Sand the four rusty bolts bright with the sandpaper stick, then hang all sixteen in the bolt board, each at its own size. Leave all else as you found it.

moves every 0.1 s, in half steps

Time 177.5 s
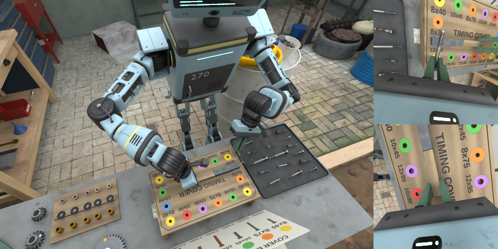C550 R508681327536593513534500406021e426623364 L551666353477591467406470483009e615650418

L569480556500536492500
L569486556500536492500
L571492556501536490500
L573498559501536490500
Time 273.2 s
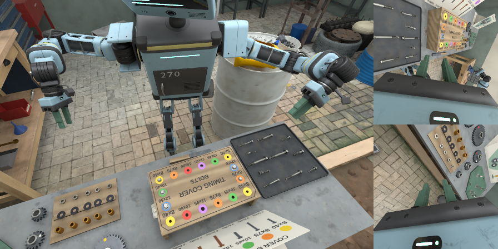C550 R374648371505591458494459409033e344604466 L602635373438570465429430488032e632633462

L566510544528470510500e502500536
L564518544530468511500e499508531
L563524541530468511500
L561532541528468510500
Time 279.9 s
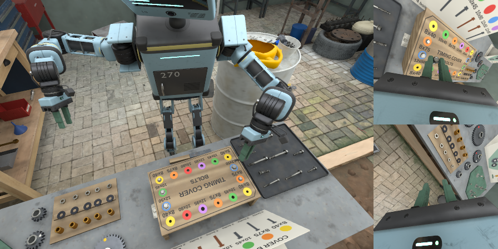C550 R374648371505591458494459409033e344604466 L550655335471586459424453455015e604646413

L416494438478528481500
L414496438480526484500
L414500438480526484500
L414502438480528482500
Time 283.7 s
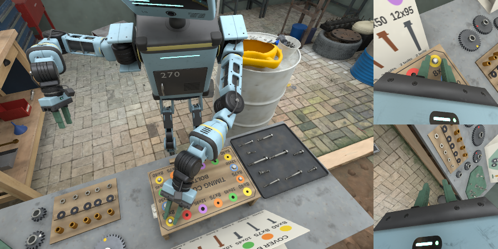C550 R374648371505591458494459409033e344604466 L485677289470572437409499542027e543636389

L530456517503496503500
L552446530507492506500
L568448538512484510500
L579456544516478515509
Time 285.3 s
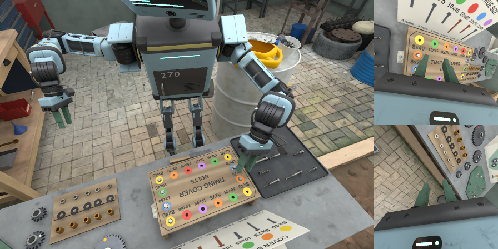C550 R374648371505591458494459409033e344604466 L552654326472585455416456468036e603643410

L589498547520474518500
L590500547520472516500
L589502547520474516500
L590504549518474516500
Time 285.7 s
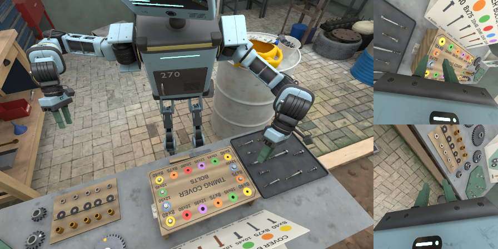C550 R374648371505591458494459409033e344604466 L572654337469587462431451446036e614642422

L590506549518474516500
L589508547520474518500
L589510547520474518500
L589512547518472516500
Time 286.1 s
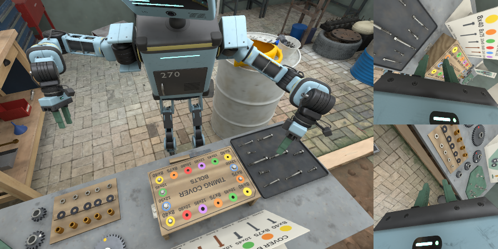C550 R374648371505591458494459409033e344604466 L591656347464587467450452428036e622640435

L589516547518474516500
L587518546520474516500
L587520546520474516500
L585524545518474516500e515490542
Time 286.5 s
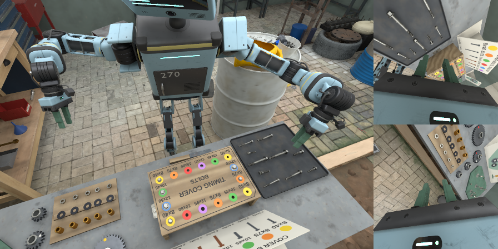C550 R374648371505591458494459409033e344604466 L610659357459587472472459413036e628636446

L585530545518474516500
L583534545518474516500
L581538542518472516500
L578546541520472516500
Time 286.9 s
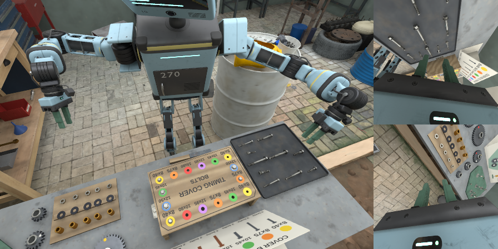C550 R374648371505591458494459409033e344604466 L626665366454585475492467406036e630634453

L572554540520474516500
L565564535518474516500
L556574531518474516500
L543582525518474516500
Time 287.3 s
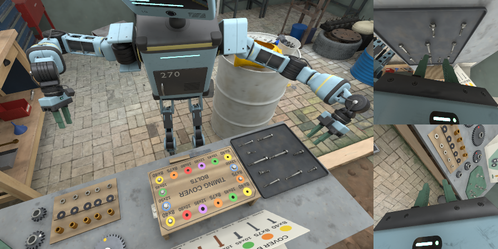C550 R374648371505591458494459409033e344604466 L643680375447581477518484403036e629637452

L525580515518474516500
L512574508517476513500
L503552503512482510500
L499532502508490507500
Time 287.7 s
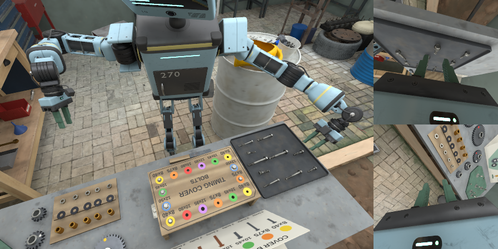C550 R374648370505591458494459409033e344604466 L646696377442578476535498406036e626642446

L498514499
L499504498502498501500
hold
L500500500
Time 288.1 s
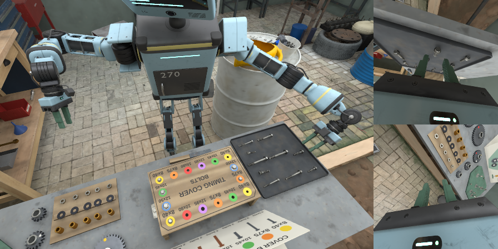C550 R374648371505591458494459409033e344604466 L646697377441577477537500407036e625642444

hold
hold
L497512497
L493524496
L492532493
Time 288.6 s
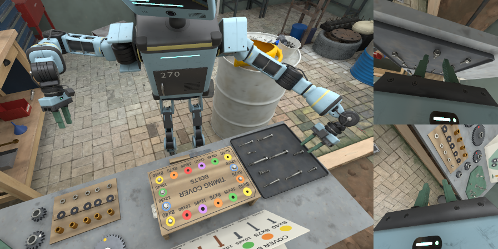C550 R374648371505591458494459409033e344604466 L645701376441577477537500407036e624643443

L491532495499502498500
L491528495
L494520498
L496512499
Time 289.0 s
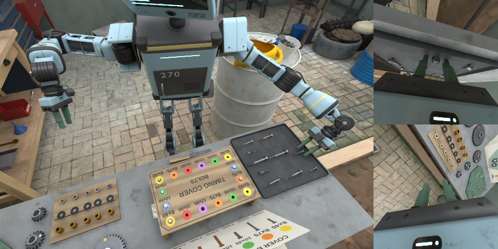C550 R374648371505591458494459409033e344604466 L643706375442578477536499407036e623645442

hold
L500502500
L501500498500500500464
hold
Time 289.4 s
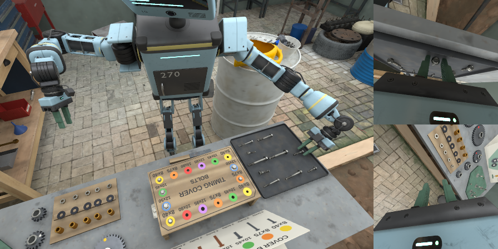C550 R374648371505591458494459409033e344604466 L643706375442578477536500407021e623646441

L500500500
hold
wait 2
L500490500
L498476499
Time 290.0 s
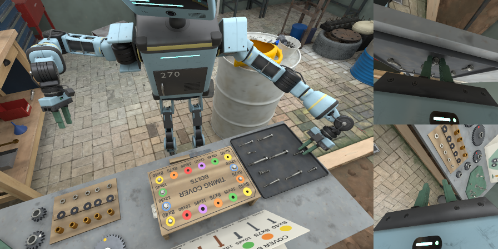C550 R374648370505591458494459409033e344604466 L643706375442578477536500407019e623645442

L496456499497506497500
L492440498492512493500
L487430496485518487500e521482543
L480428496482524484500e519480543
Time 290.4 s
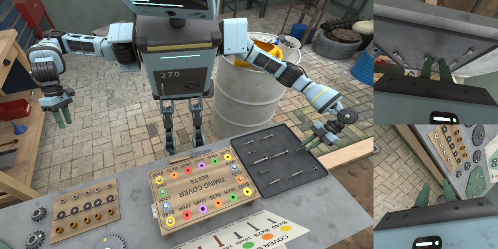C550 R374647371505591458494459409033e344604466 L642694375445580477528492404019e627642449

L474430495482528484500
L467436492482528484500
L461438491480528484500
L457440490480528484500
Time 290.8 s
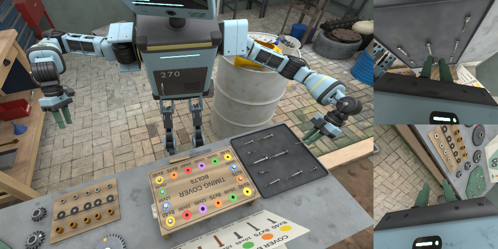C550 R374648370505591458494459409033e344604466 L636681373450583476509478403019e630637457

L451446490480528482500
L448450487480528482500
L444454486482528484500
L442458485482528484500
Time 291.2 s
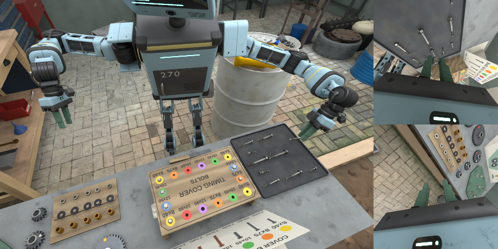C550 R374648371505591458494459409033e344604466 L623668371457587474482463409019e632632460

L437462486480528484500
L436464484480528484500
L434470483482528482500
L432472482482528482500
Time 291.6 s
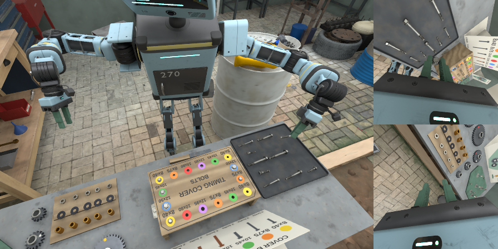C550 R374647371505591458494459409033e344604466 L611661368463588470461456420019e632631459

L430476484480528484500
L430478484480528484500
L430480484480528484500
L428484481482528484500
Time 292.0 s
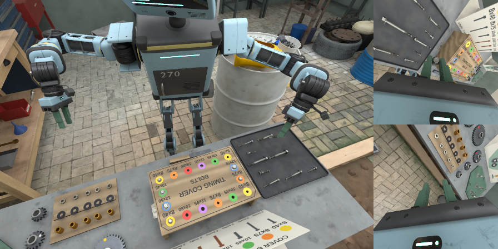C550 R374648371505591458494459409033e344604466 L594656364468588464436452440019e630634454

L428486481482528482500
L428488481480528482500
L426490483480528484500
L426494483480526484500
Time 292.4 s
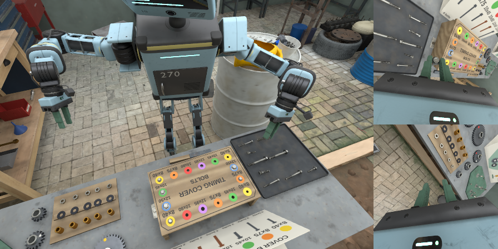C550 R374648371505591458494459409033e344604466 L578653360472586458420455462019e627639445

L428496483480526482500
L426498483480528482500
L426500483480528482500
L426502483482528484500
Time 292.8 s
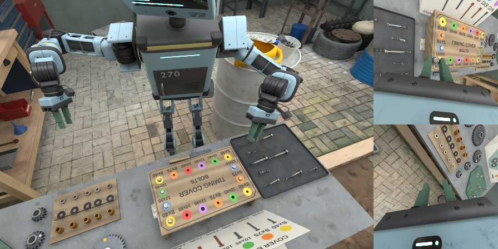C550 R374648371505591458494459409033e344604466 L562653356475583450408463485019e621644435

L426506483482528484500
L426508483480528482500
L426512483480528482500
L428516483480528484500
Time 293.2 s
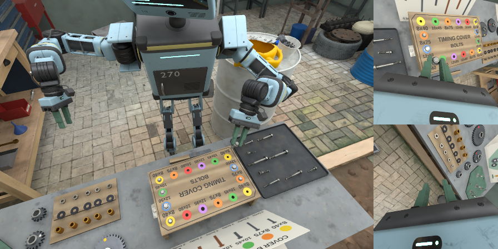C550 R374648371505591458494459409033e344604466 L546655352475579444403476510019e613648426

L430524484480528484500
L436530485480528482500
L447536489482526482500
L461538491484524485500
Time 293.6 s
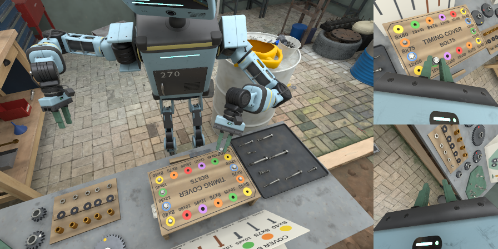C550 R374648370505591458494459409033e344604466 L532661349473574439406492532019e606652421

L478532496486518490500
L492522500492512493500
L498512499497506497500
hold
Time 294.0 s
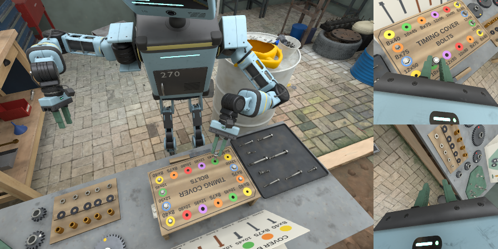C550 R374647371505591458494459409033e344604466 L529666348471572436409500542019e606654422

hold
hold
hold
L501506498
L502512499502500501500
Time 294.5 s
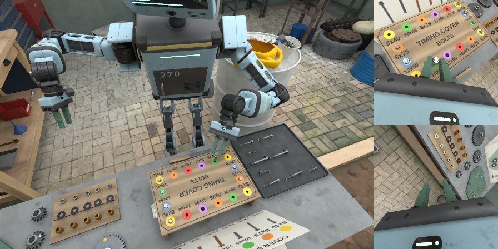C550 R374648371505591458494459409033e344604466 L529667347471572437409500542019e606654422

L502518499
L500520500
L499532502
L499542502
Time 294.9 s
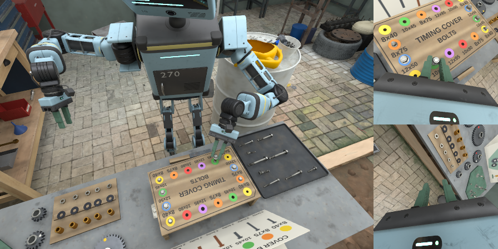C550 R374648371505591458494459409033e344604466 L529672347471572437409500542019e606656424

L500540500
L500528500
L500514500
hold
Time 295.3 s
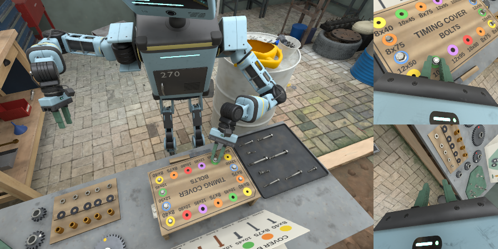C550 R374648371505591458494459409033e344604466 L529678347471572437409500542019e605659426

hold
hold
L500500500499500502512
hold
L500500500500500500500
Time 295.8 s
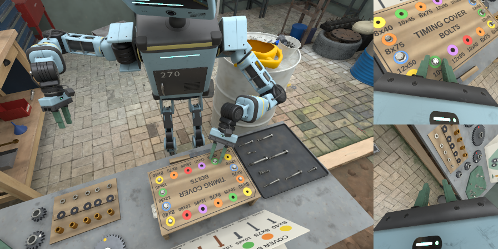C550 R374648371505591458494459409033e344604466 L529678347470572437409499542031e606659427

hold
L500494500
L501484502
L507466506502498501500
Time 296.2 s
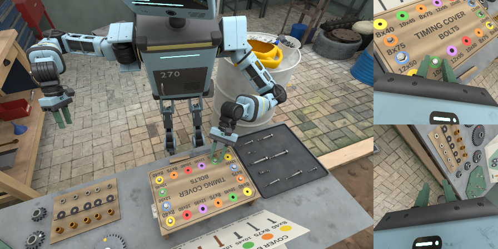C550 R374648371505591458494459409033e344604466 L530677348471572437409499542031e606658426

L514446510503494503500
L522436517508488509500
L529434521515480513500
L536436525518476516505
